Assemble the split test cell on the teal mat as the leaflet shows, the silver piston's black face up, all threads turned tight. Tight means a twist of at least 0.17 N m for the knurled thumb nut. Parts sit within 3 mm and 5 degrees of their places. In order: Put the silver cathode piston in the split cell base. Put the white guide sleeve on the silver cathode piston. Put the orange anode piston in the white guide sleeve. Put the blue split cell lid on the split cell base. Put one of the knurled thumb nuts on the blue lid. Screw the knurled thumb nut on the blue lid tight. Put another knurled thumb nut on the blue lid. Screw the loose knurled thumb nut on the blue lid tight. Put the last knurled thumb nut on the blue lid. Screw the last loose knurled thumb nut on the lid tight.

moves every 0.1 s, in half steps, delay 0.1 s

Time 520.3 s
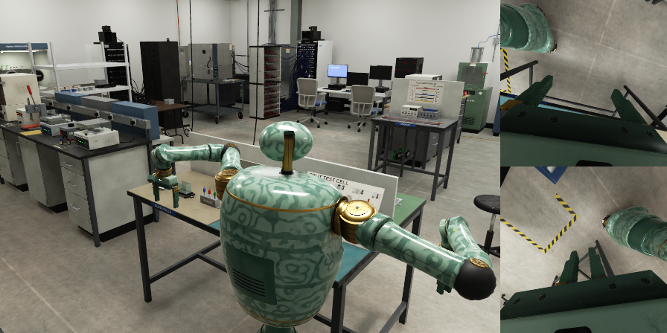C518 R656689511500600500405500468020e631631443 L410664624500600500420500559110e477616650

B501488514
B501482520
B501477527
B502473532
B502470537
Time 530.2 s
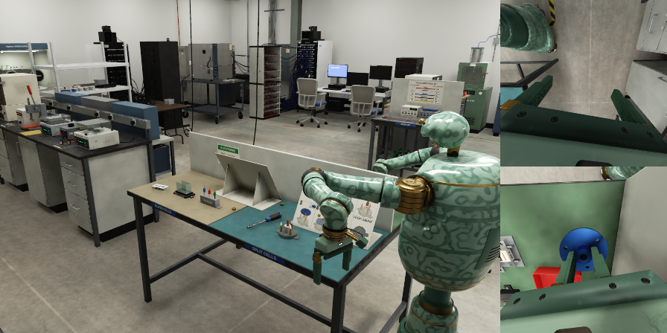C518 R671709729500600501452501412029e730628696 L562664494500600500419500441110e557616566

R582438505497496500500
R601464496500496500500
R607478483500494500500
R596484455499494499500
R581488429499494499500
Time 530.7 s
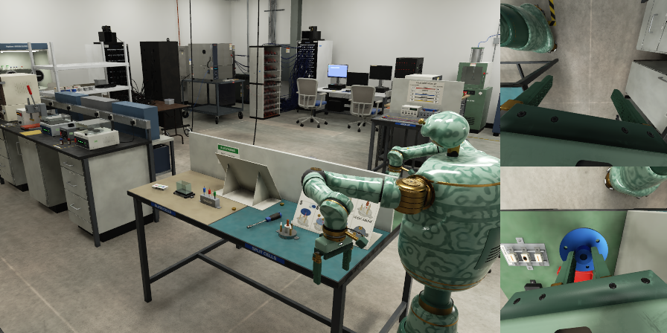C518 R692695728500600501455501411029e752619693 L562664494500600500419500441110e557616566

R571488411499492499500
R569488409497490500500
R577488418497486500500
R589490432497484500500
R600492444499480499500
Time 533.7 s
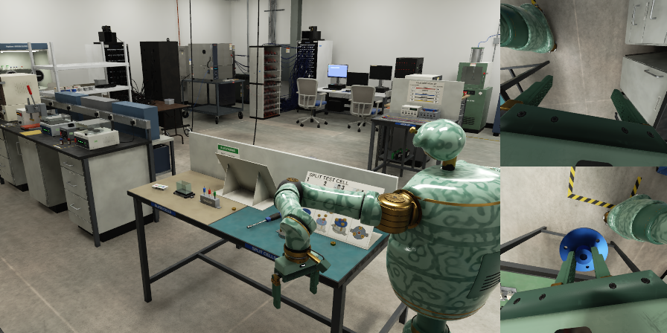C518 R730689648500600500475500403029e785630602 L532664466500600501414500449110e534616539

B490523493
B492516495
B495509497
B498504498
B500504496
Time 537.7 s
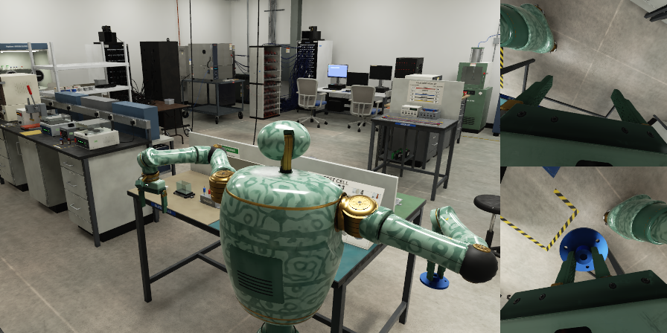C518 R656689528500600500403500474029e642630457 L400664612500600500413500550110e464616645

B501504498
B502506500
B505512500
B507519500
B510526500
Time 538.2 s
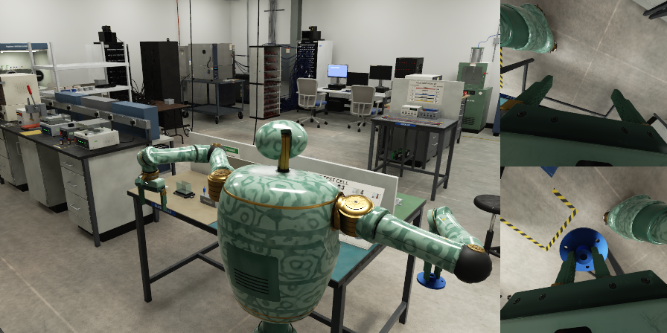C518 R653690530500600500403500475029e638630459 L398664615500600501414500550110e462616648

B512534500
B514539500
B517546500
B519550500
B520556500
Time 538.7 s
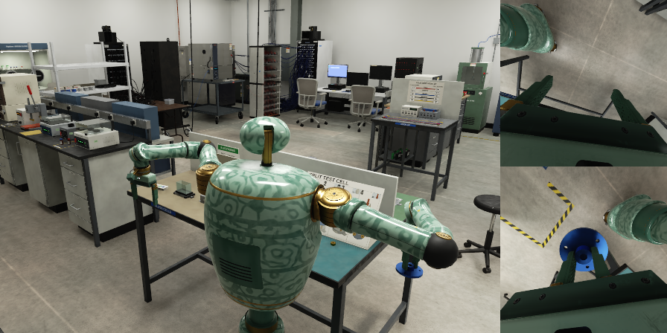C518 R639690547500600500403500475029e626630474 L385664632500600501414500550110e450616663

B521560501
B523564501
B524566500
B525567500
B526570500
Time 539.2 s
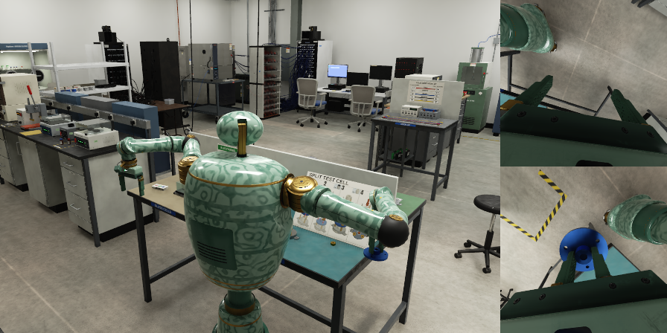C518 R617690574500600500403500475029e605630500 L362664659500600501414500550110e428616689

B526571500
B526571500
B525569500
B525568500
B524567500
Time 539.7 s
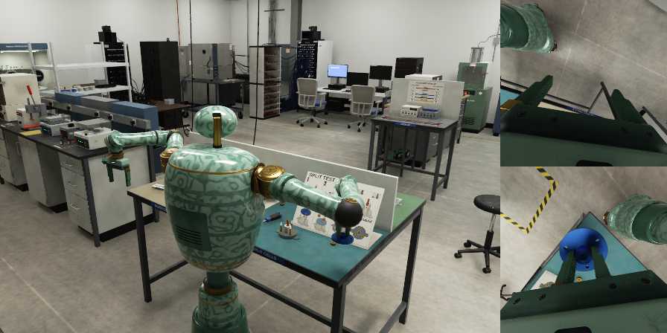C518 R592689604500600500403500475029e580630530 L337664689500600500414500550110e403616719

B523563500
B522560500
B520555500
B519552500
B517545500
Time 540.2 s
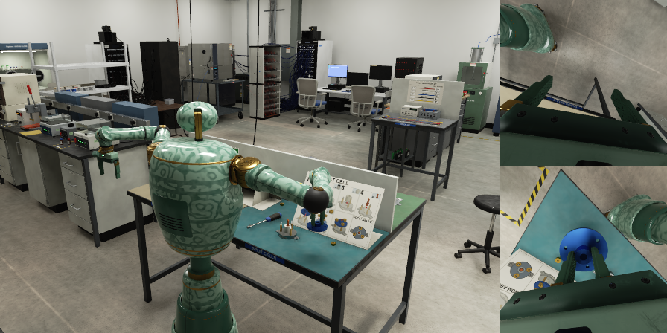C518 R571689630500600500403500475029e558630557 L316664715500600500414500550110e381616746

B515541500
B512533500
B510527500
B507520501
B505514500
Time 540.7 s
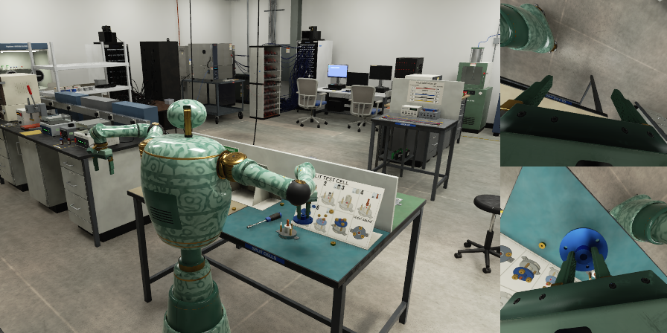C518 R559689645500600500403500475029e544630573 L304664730500600500414500550110e368616762

hold
hold
hold
hold
hold
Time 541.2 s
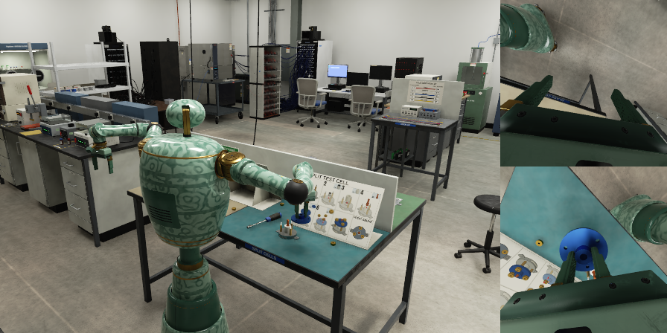C518 R557690646500600500403500475029e542630576 L302664731500600501414500550110e365616765

hold
hold
hold
R497500503500494500500
R492500509500486500500
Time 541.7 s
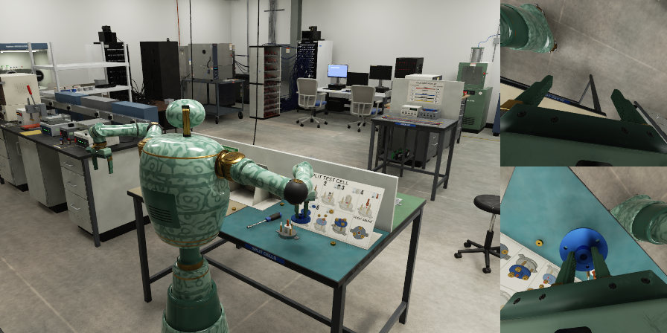C518 R557690647500600500403500474029e542630576 L302664731500600501414500550110e365616765

R489502515500478500500
R487504519500472500500
R487506522500468500500
R486504523500466500500
R486504523501466501500
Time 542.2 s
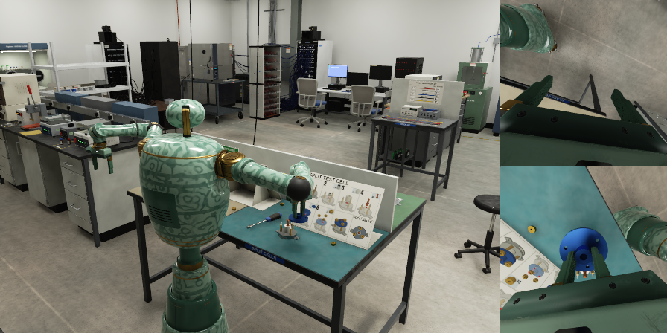C518 R554691651500600500412500453029e545628579 L302664731500600501414500550110e365616765

R484504522501466501500
R484504522500466500500
R486504523500466500500
R486504523500466500500
R484506522501466501500
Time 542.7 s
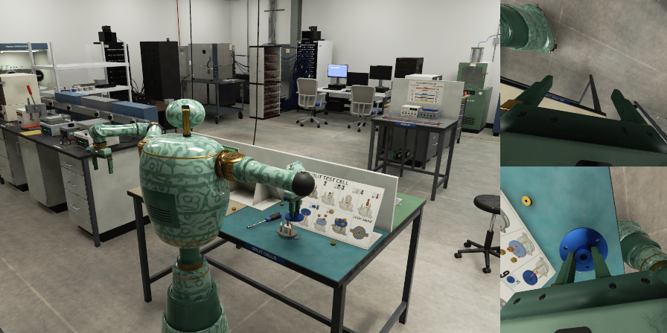C518 R550693657500600500431500428029e549626585 L302664731500600500414500550110e365616765

R484504525501464501500
R484504525500464500500
R486504523500466500500
R484506522500466500500
R484504522500466500500
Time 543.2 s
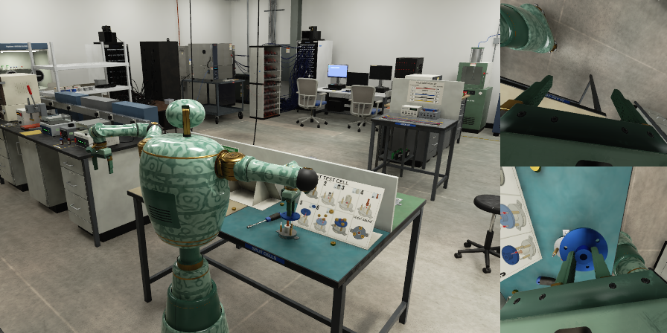C518 R547694664500600500457500410029e554624593 L302664732500600500414500550110e365616765

R484506522501466501500
R487520519501472501500
R491536514500478500500
R495542507500486500500
R500538503e507500520
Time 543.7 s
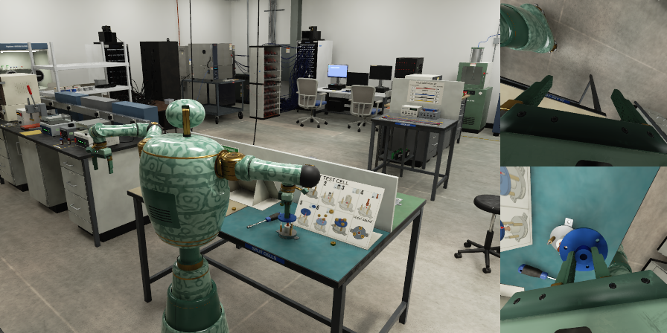C518 R543700668500600499482499402029e557624600 L302664732500600500414500550110e365616765

R500522500e504496510
hold
hold
hold
hold
R502500517
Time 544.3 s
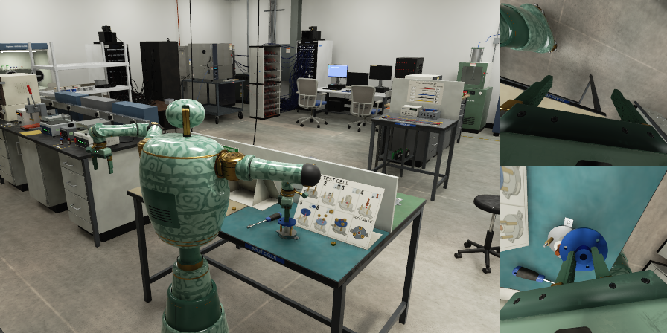C518 R543704669500600500483500402029e558624603 L302664731500600500414500550110e365616765

R505500536
R507500547501500499500
R507500547
R507500544
R506500540
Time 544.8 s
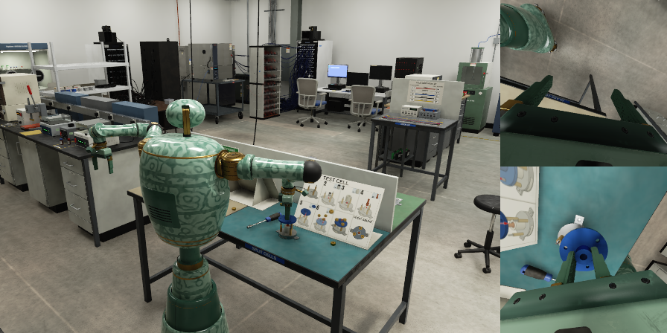C518 R545705677500600500483500402029e560623612 L302664732500600500414500550110e365616765

R504506526
R501514510
R501514501
R500510500
R500510500
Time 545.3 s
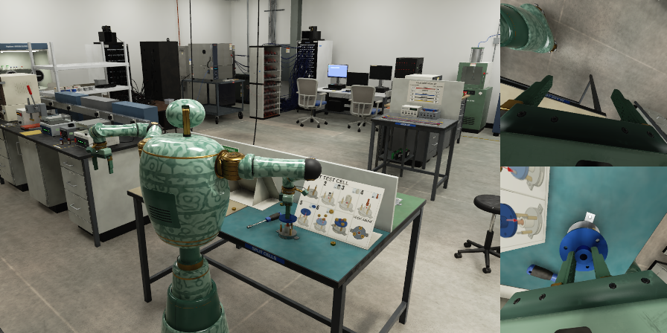C518 R546707683500600500482500402029e561623619 L302664732500600500414500550110e365616765

R500510500
hold
hold
hold
hold
R499506499
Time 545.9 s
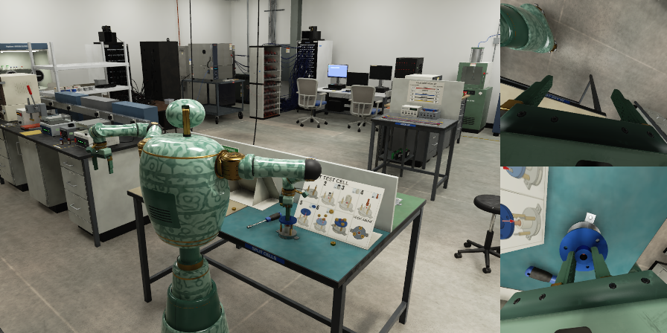C518 R546709683500600501483501402029e561624619 L302664731500600500414500550110e365616765

R499514499
R500514500
R500510500
R500510500
R500514497
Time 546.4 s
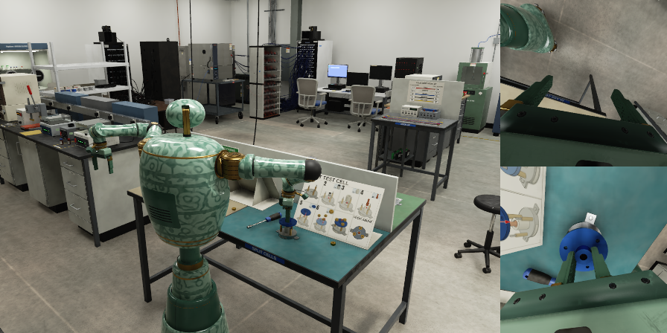C518 R546712683500600500483500402029e561625620 L302664732500600500414500550110e365616765

R500516497
R500516500
R500508500
hold
hold
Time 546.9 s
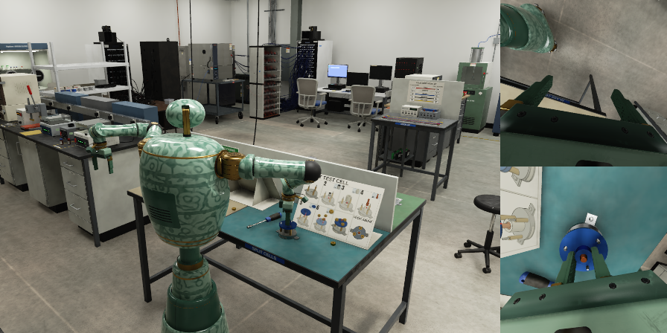C518 R546716683500600501482501402029e561626621 L302664732500600500414500550110e365616765

R500500500500500500510
R500500500500500500509
hold
hold
R499490499
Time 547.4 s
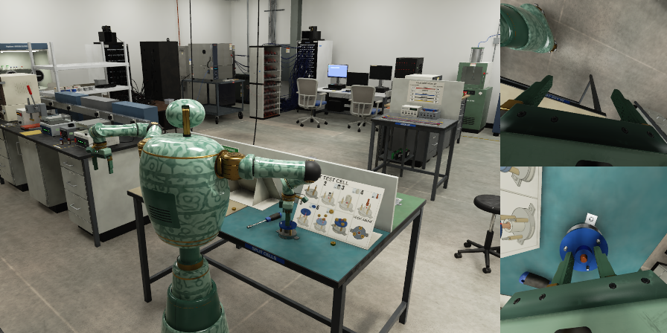C518 R546716683500600501483501402038e561626621 L302664732500600500414500550110e365616765

R499472499
R501454499
R504442499
R525448489500496500522
R560468471499492501500
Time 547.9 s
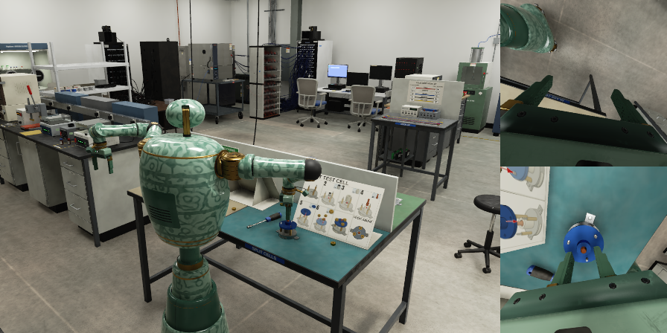C518 R546706683500600501483501401038e561623618 L302664732500600500414500550110e365616765

R588488457497488500500
R599498452499486499500
R601500454500486500500
R599498452500486500500
R599498452499486499500
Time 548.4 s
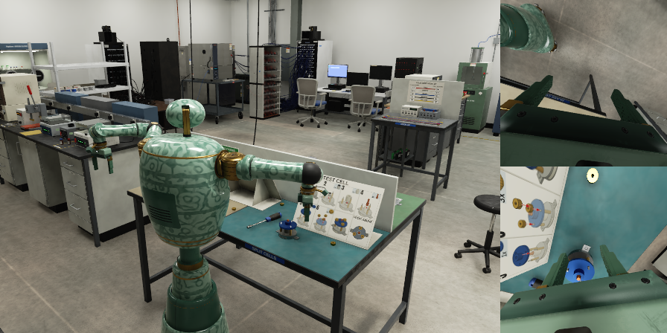C518 R570703672500600501494501400060e559623606 L302664731500600501414500550110e365616765

R602500452499486499500
R598508454499486499500
R595522456500486497500e505498512
R573544465500488497500
R544568480
